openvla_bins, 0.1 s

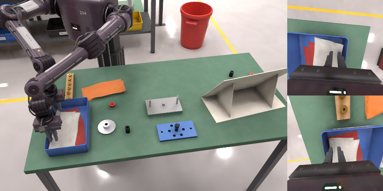R -449 71 1260, 2 70 71, 99 -11 9, 15. L -423 202 1132, 4 79 61, -99 11 -8, 15. Base. Camera 1872, -1 -70 -72

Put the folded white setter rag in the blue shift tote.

132 124 124 128 128 128 34 131 123 124 128 128 128 34 128 128 128
